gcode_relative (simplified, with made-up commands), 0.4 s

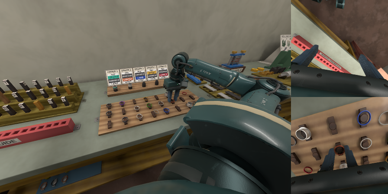R 272 -487 13, 0 0 -100, 51 86 0, 27. L 427 196 207, 0 0 -100, 0 100 0, 110. Base. Head -48 35. Camera 89 -65 333, 55 -60 -57, -74 -67 0

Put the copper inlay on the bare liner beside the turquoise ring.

T1 G91 G1 X29.3 Y6.4 Z26.4 A0.0 B0.0 C0.0 S24.9
